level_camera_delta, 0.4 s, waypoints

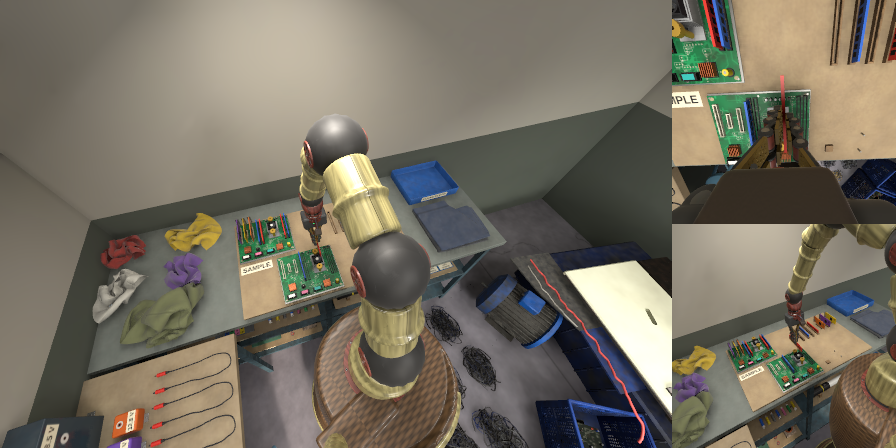R -83 903 576, 0 100 0, 95 0 30, 4. Base. Camera 1045, 0 81 59, 100 0 0

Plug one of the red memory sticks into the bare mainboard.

R460513443499500501496
